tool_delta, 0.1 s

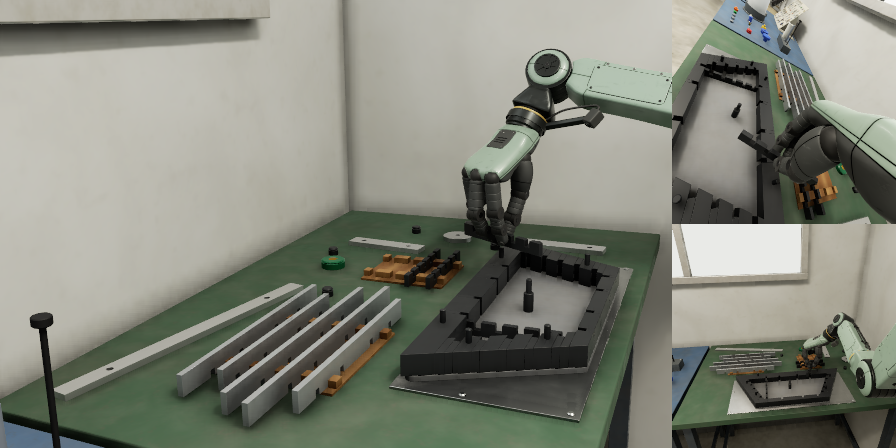R 246 323 1172, -1 100 0, -83 -1 -56, 2, tips 19 44 148, 31 64 150, 8 65 150, -14 52 67. Base. Camera 417, -1 25 97, 100 4 0

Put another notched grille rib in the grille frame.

R544481506501502466498t502516494i497490496m499492496r500500500 B500500500
